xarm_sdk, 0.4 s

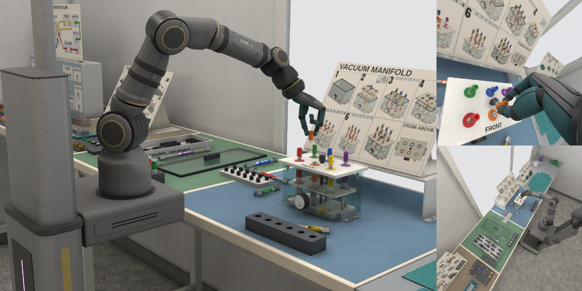R 522 -206 219, 1 1 -100, 71 -71 0, 2, tips 13 27 105, 14 47 106, 6 37 55. Base. Camera -659 -1260 553, 61 76 -23, 78 -63 0
arm.set_servo_cartesian([522.0, -205.5, 219.3, -179.9, -0.9, 45.0])
arm.set_gripper_position(26)
arm.move_thumb(12.9, 26.9, 104.7)
arm.move_index(13.6, 47.1, 106.0)
arm.move_middle(5.6, 36.8, 55.2)
base.move(0.0, 0.0, 0.0)

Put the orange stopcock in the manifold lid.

arm.set_servo_cartesian([522.3, -203.9, 219.5, -180.0, -0.7, 45.0])
arm.set_gripper_position(5)
arm.move_thumb(13.7, 34.8, 102.7)
arm.move_index(15.0, 39.2, 103.6)
arm.move_middle(5.6, 36.7, 55.8)
base.move(-6.3, -19.7, 0.0)
